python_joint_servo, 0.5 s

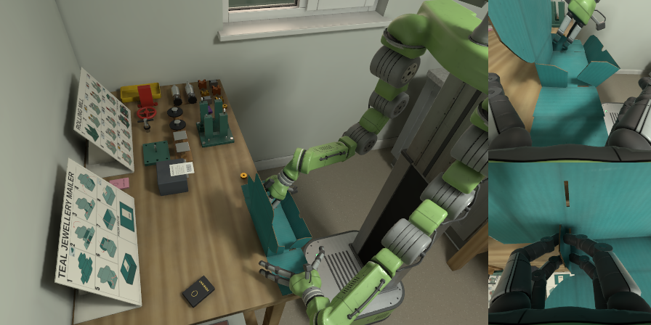R joints -19 -20 39 86 15 -86 -45, 543 -83 894, 57 2 -82, 1 100 2, 0, tips 19 -16 144, 18 -3 142, -18 5 145, -18 -8 146. L joints 24 9 39 25 116 -135 26, 504 145 911, 1 -96 -30, -100 -1 0, 126, tips 18 102 127, 18 -103 129, -18 -103 128, -18 101 131. Torso joints 773. Base. Camera 822 594 1893, -21 -66 -72, -96 26 4
right.servo_j([-0.331, -0.343, 0.678, 1.509, 0.258, -1.499, -0.788])
right.gripper.move(0.000)
right.move_thumb(0.019, -0.016, 0.144)
right.move_index(0.018, -0.003, 0.142)
right.move_middle(-0.018, 0.005, 0.145)
right.move_ring(-0.018, -0.008, 0.146)
left.servo_j([0.419, 0.166, 0.682, 0.430, 2.023, -2.348, 0.450])
left.gripper.move(0.126)
left.move_thumb(0.018, 0.102, 0.127)
left.move_index(0.018, -0.103, 0.129)
left.move_middle(-0.018, -0.103, 0.128)
left.move_ring(-0.018, 0.101, 0.131)
torso.move(0.773)
base.move(0.000, 0.000, 0.000)

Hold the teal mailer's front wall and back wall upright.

right.servo_j([-0.331, -0.342, 0.677, 1.508, 0.257, -1.496, -0.789])
right.move_thumb(0.019, -0.011, 0.142)
right.move_index(0.018, -0.009, 0.139)
right.move_middle(-0.018, -0.015, 0.134)
right.move_ring(-0.018, 0.018, 0.130)
left.servo_j([0.351, 0.022, 0.734, 0.526, 1.984, -2.234, 0.421])
left.move_thumb(0.019, 0.099, 0.129)
left.move_index(0.018, -0.099, 0.130)
left.move_middle(-0.018, -0.100, 0.130)
left.move_ring(-0.018, 0.100, 0.130)
